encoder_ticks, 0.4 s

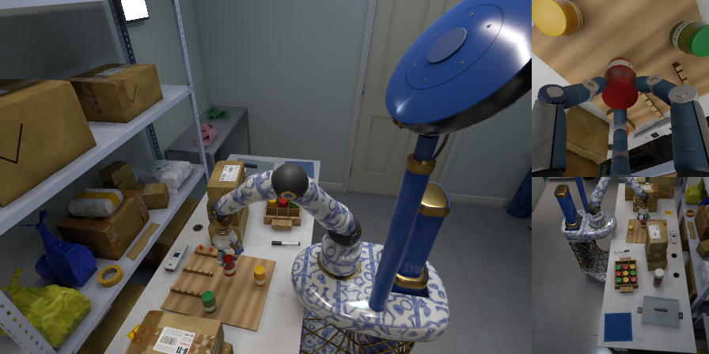R joints -43 34 -46 113 34 47 -42, 480 50 155, 1 0 -100, 94 35 1, 37, tips 0 -27 146, 23 13 146, -24 14 146. Torso joints 539. Base. Camera 145 749 1041, 20 -81 -56, -98 -21 -3
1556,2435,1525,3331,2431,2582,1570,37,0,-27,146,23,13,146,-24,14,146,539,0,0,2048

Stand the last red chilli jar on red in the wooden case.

1621,2334,1473,3417,2356,2575,1480,23,0,-13,141,4,2,137,-5,3,137,539,0,0,2048
